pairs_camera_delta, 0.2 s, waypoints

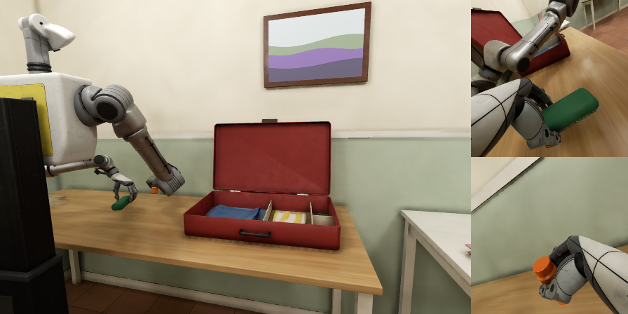R -511 148 1584, -78 42 46, 44 -15 89, 33, tips 14 24 134, 25 71 135, 6 74 135, -11 74 131. L -597 231 1357, 3 100 3, -100 3 0, 49, tips 13 -16 134, 25 -82 135, 7 -82 135, -11 -82 131. Base. Camera 509, -2 -99 -14

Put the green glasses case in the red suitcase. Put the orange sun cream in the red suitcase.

R: position x=+14 y=-17 z=-18 rotation rx=-2.4 ry=-5.7 rz=-6.0 grip=-15 thumb thumb_x=+0 thumb_y=+26 thumb_z=-7 index index_x=-1 index_y=-11 index_z=-3 middle middle_x=+0 middle_y=-9 middle_z=-3 ring ring_x=+0 ring_y=-4 ring_z=-1 | L: position x=-8 y=-20 z=-1 rotation rx=+1.0 ry=-0.9 rz=-0.1 grip=-15 thumb thumb_x=+2 thumb_y=-27 thumb_z=-5 index index_x=-1 index_y=+15 index_z=-3 middle middle_x=+0 middle_y=+10 middle_z=-2 ring ring_x=+0 ring_y=+3 ring_z=-1 | base forward=+0 left=+0 turn_left=+0.0
